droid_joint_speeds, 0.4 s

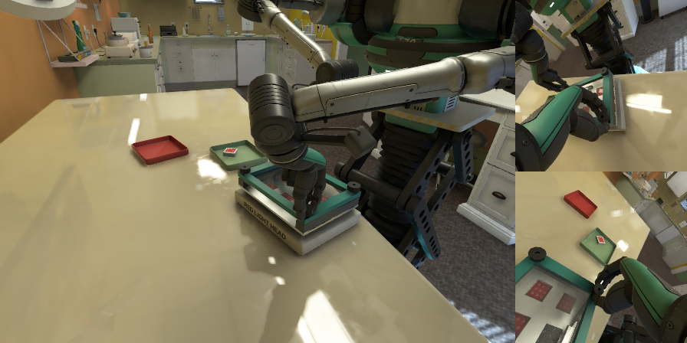R joints 100 19 -116 111 -91 102 1, 350 -99 93, -1 1 -100, -2 -100 -1, 16, tips 14 30 124, 23 62 125, 6 60 124, -10 43 56, -22 41 51. L joints 83 19 -93 55 -63 98 60, 481 92 93, 0 1 -100, 92 40 0, 17, tips 14 -31 124, 23 -64 125, 5 -63 125, -10 -44 55, -22 -42 50. Torso joints 307. Base. Camera 780 372 380, -51 -72 -47, -82 58 1

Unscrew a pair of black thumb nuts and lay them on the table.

[0.44, 0.22, -0.45, 0.82, -1.12, -0.59, -1.29, 0.99, 0.001, -0.010, 0.004, 0.002, 0.004, 0.002, 0.001, 0.004, 0.002, 0.000, 0.000, 0.000, 0.000, 0.000, 0.000, -0.07, 0.64, 0.11, 0.81, 0.08, -0.94, 1.40, 0.99, 0.001, -0.018, -0.008, 0.000, 0.011, -0.006, 0.000, 0.008, -0.004, 0.000, 0.000, 0.000, 0.000, 0.000, 0.000, -0.007, 0.000, 0.000, 0.000]
